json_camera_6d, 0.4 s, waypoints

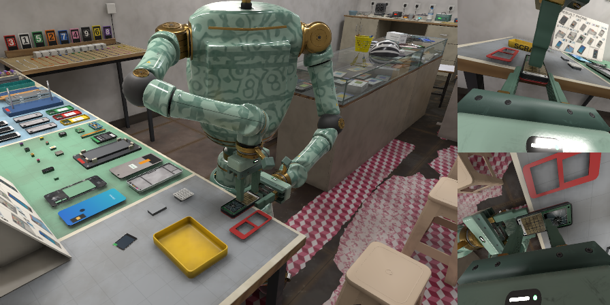R 52 107 905, 0 88 47, -74 31 -59, 46. L 61 134 936, -70 31 -64, -71 -34 61, 50. Base. Camera 559, 1 -88 -47
{"right": {"position": [0.052, 0.107, 0.905], "rotation": [0.673, 0.352, -0.650, -0.740, 0.315, -0.595], "gripper": 0.046}, "left": {"position": [0.061, 0.134, 0.936], "rotation": [0.033, -0.888, -0.458, -0.714, -0.342, 0.612], "gripper": 0.050}, "base": [0.000, 0.000, 0.000]}

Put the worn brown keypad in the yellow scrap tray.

{"right": {"position": [0.050, 0.110, 0.910], "rotation": [0.715, 0.335, -0.614, -0.699, 0.333, -0.632], "gripper": 0.046}, "left": {"position": [0.061, 0.134, 0.936], "rotation": [0.034, -0.887, -0.460, -0.714, -0.344, 0.610], "gripper": 0.040}, "base": [0.000, 0.000, 0.000]}
